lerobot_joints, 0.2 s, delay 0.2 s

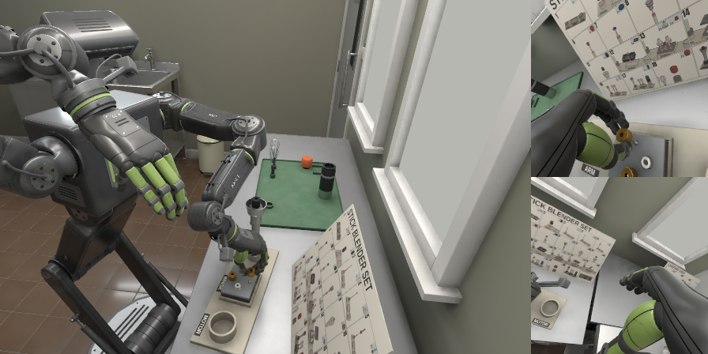R joints 3 137 29 116 120 -62 44, 393 -245 443, 0 0 -100, 100 0 0, 96, tips 15 -12 123, 21 106 124, 4 106 125, -13 107 122, -28 104 102. L joints 90 -2 -107 87 65 -100 133, 467 -25 94, -3 2 -100, -72 -69 1, 14, tips 15 -32 124, 24 -62 125, 6 -61 125, -10 -42 56, -22 -41 51. Torso joints 444. Base. Camera 709 -552 721, -32 80 -51, 92 39 3
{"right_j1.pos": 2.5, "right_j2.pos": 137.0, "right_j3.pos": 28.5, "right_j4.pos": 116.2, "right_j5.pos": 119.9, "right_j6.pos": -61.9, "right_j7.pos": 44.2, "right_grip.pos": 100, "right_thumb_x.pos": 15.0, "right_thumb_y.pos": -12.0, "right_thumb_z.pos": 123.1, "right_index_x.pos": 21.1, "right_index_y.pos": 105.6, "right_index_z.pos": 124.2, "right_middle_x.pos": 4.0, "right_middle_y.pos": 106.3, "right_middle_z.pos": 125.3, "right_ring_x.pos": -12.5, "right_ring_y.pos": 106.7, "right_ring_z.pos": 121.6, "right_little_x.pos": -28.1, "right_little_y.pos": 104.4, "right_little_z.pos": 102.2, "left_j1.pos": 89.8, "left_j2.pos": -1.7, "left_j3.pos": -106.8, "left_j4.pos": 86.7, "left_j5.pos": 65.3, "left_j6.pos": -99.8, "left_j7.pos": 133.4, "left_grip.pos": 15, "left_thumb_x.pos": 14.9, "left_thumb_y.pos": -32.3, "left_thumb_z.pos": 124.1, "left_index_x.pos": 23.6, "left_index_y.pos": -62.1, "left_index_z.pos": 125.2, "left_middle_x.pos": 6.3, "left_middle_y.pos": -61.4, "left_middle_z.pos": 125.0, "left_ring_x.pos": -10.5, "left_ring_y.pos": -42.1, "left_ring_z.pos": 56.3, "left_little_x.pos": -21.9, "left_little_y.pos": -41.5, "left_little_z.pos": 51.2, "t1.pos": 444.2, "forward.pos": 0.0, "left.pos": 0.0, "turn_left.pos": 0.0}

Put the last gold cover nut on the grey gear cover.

{"right_j1.pos": 2.5, "right_j2.pos": 137.0, "right_j3.pos": 28.7, "right_j4.pos": 115.8, "right_j5.pos": 120.2, "right_j6.pos": -62.2, "right_j7.pos": 43.9, "right_grip.pos": 100, "right_thumb_x.pos": 14.9, "right_thumb_y.pos": -12.0, "right_thumb_z.pos": 123.1, "right_index_x.pos": 21.1, "right_index_y.pos": 105.6, "right_index_z.pos": 124.3, "right_middle_x.pos": 3.9, "right_middle_y.pos": 106.3, "right_middle_z.pos": 125.3, "right_ring_x.pos": -12.6, "right_ring_y.pos": 106.7, "right_ring_z.pos": 121.6, "right_little_x.pos": -28.2, "right_little_y.pos": 104.3, "right_little_z.pos": 102.2, "left_j1.pos": 88.7, "left_j2.pos": -1.5, "left_j3.pos": -107.3, "left_j4.pos": 87.3, "left_j5.pos": 63.4, "left_j6.pos": -99.1, "left_j7.pos": 133.5, "left_grip.pos": 1, "left_thumb_x.pos": 15.2, "left_thumb_y.pos": -41.0, "left_thumb_z.pos": 121.8, "left_index_x.pos": 23.4, "left_index_y.pos": -58.2, "left_index_z.pos": 124.2, "left_middle_x.pos": 6.1, "left_middle_y.pos": -56.5, "left_middle_z.pos": 123.1, "left_ring_x.pos": -10.7, "left_ring_y.pos": -42.4, "left_ring_z.pos": 56.1, "left_little_x.pos": -21.2, "left_little_y.pos": -40.7, "left_little_z.pos": 52.0, "t1.pos": 442.2, "forward.pos": 0.0, "left.pos": -0.1, "turn_left.pos": 0.0}
